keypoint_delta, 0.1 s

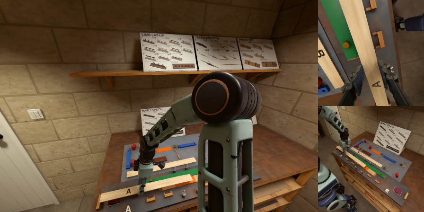R -95 601 348, -19 98 -6, 22 -2 -97, 36. Base. Camera 691, 0 39 92, 100 0 0

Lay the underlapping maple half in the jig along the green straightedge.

R500513498501499490497500510 B500500500
